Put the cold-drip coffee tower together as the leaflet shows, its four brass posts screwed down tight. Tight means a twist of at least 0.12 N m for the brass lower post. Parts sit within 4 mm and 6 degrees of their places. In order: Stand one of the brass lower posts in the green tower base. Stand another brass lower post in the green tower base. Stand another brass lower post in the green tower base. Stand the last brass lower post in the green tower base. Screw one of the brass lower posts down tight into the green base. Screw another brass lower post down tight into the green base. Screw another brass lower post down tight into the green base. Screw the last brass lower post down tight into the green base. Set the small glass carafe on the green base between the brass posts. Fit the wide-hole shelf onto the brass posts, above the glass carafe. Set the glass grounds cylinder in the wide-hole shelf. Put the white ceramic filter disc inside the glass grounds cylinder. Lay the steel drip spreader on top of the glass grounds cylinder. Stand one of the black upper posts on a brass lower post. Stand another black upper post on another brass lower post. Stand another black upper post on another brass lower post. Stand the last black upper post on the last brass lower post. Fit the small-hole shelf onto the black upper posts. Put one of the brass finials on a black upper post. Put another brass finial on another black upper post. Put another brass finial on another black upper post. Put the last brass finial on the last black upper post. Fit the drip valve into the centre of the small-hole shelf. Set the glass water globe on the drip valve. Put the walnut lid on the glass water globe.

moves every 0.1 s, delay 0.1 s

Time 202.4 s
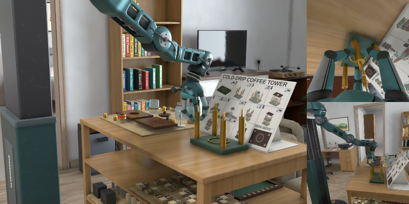C511 R543588629521598503596478517019t500482651i515509651m484509651e500509588

R500501502500561501500i488492493m512491492
R500501502500562501500i488492493m512491493
R501501502501562500500i488491493m512491493
R501500501501561499500i488492493m512491493
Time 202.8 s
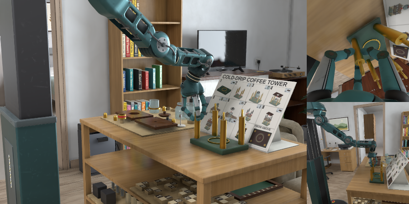C511 R543588629517598487581479445019t500482651i515509651m484509651e499512586

R501500501500561499500i488491493m512491493
R501501501500561500500i488491493m512491493
R501501501500559500500i488491493m512491493
R500500500500549499500i488491493m512491493
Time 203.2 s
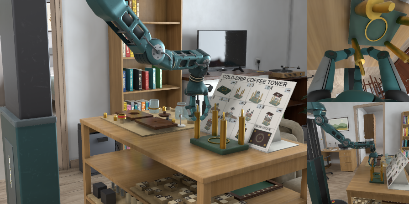C511 R543588629499598479500479402019t500482651i515509651m484509651e494519582

R500501500500536499500t500507497i491493495m509493495
R500501500500520499500t500503499i497498499m503498499
R499500501500505499500t500499500i501500500m499500500
R499500500499489499500m499501500
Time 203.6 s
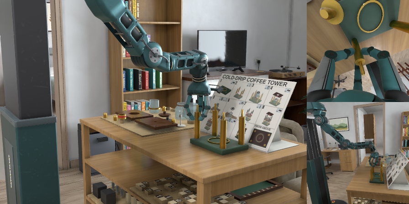C511 R544588629493598481467480408020t500482651i516509652m484509651e493521581

R499501500499474500500t500498500i501500500m498501500
R499501499499458500500t500497500i501500499m498501500
R498500499499446500500t500496500i502501499m497502500
R499499499500440500500t500498500m498501500
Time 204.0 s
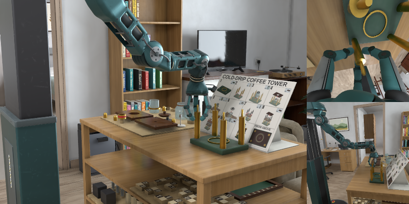C511 R543588629505598479520479404026t500478651i518511652m482511651e494519582

R499499499500438501500t500499500
R499499499500438501500t500499500i502501500m499501500
R499500499500438500500t500498501i502501501m498501501
R500500499500439500500i502501501m498501501
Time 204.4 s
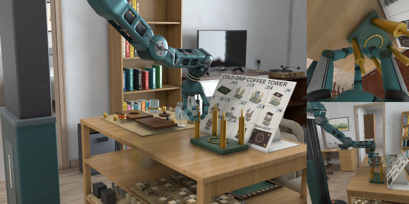C511 R543588629519598490587479455030t500477652i520512651m480512652e498514585

R500499499500439500500t500498501i502501501m498501501
R500499499499439501500
R500499498499439501500t500499500
R500498499500438500500t500499500
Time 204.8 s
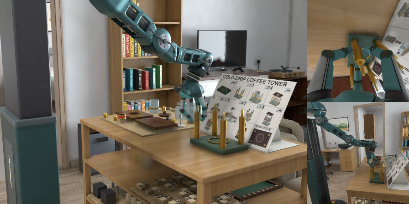C511 R543587629520598506594479527034t500475652i522513652m479512652e500509588

R500499499500438500500
R500500499499439500500
R501499500499439500500
R501500500500439500500
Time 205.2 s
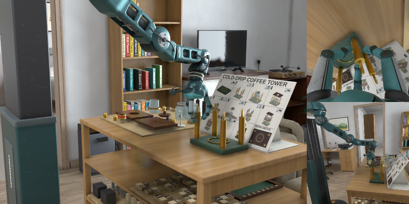C511 R543587629506598520529479593034t500474652i522513652m478512652e499509590

R501500501500438500500
R501500500500439500500
R501499501500439499500
R500500501500439499500
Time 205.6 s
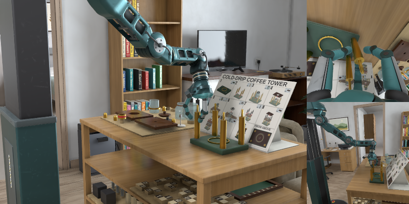C511 R544587629488598518447479582034t500474652i522513652m478512652e495514588

R500500501500438500500
R500500501500438500500
R501500501500441499500t500503500i498499500m502499500
R500500500500451499500t500508500i493496500m507496500
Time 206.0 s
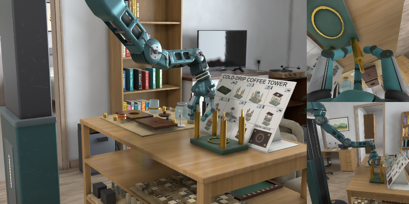C511 R543587630479598502403479512034t500475652i522513652m478512652e491519584

R500499500500464500500t500512500i490494500m510494500
R500500500501481500500t500502499i497498499m503498499
R500500500501493500500t500505497i494496496m506496496
Rt500509494i488493492m511494492
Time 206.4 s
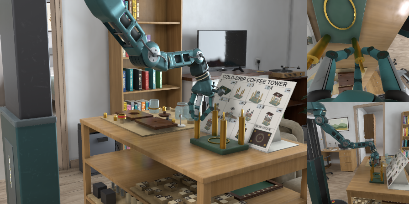C511 R544587629480598495405479479022t500480652i517510652m484509652e491521583

Rt500512494i486492492m514492492
Rm512493493
hold
R500499500500502500500t500506498i492495496m507496497
R500499500500512500500
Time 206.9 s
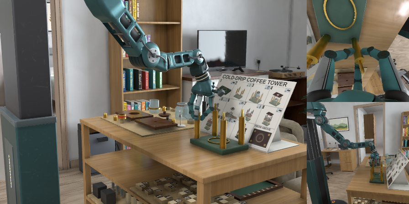C511 R543587629480598496405479479019t500481651i516509651m486508651e491521583

R500499499500525500500
R499499499500542500500t500507497i492495496
R499500499500554501500
R499500499500560501500i492494496m508495496
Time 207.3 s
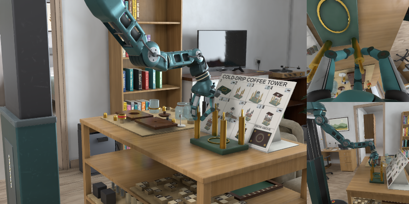C511 R543587629480598503403479511020t500481652i516509651m485509651e491520584

R498499498499562500500t500509496i490493495m509494495
R498499499499562500500t500510495i488492493m511493494
R498500499499562501500t500511495i488492493m512493493
R498499500500561501500i488492493
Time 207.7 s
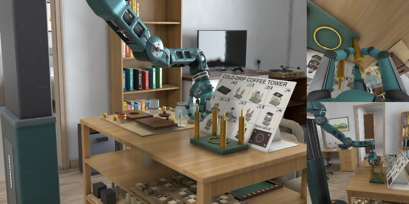C511 R544587629489598518446479582019t500481652i515509651m485508651e494515587

R497499500500561500500i488492493
R497499500500561500500
R497499501500562501500
R498499501500562501500
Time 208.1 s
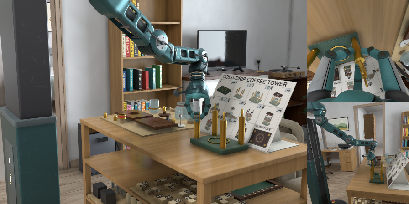C511 R543587629507598520528479594019t500481651i515509651m485508651e498510590

R498499502500561501500i489492493m512492493
R498499502501561500500i489492493m512492493
R498499502501561500500i489492493m512492493
R499499502501561500500i489492493m512492493
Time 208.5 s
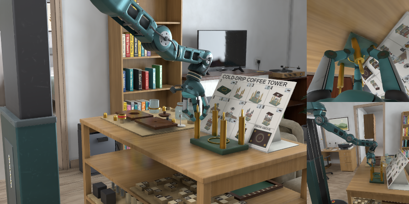C511 R543587629521598505594479528019t500481651i515509651m485509651e500509588

R499499503501562500500i488492493m512492493
R500499503501562500500i488492493m511492493
R500499502501562500500i488491493m512492493
R501499502501561499500i488491493m511492493
